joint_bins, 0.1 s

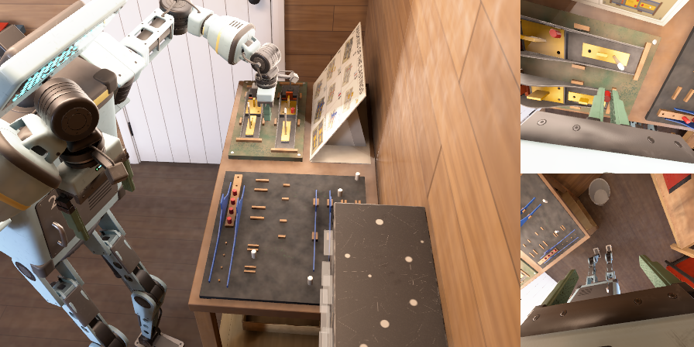R joints 139 33 -83 89 -57 115 -115, 396 -171 491, 0 0 -100, 0 -100 0, 110. L joints 71 101 -73 104 -88 74 25, 297 591 110, 0 -1 -100, 36 -93 1, 11. Torso joints 495. Base. Camera 919 -540 1124, -36 61 -70, 88 47 -5

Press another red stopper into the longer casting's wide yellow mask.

128 128 128 128 128 128 128 255 126 125 128 110 132 127 113 0 128 128 128 128
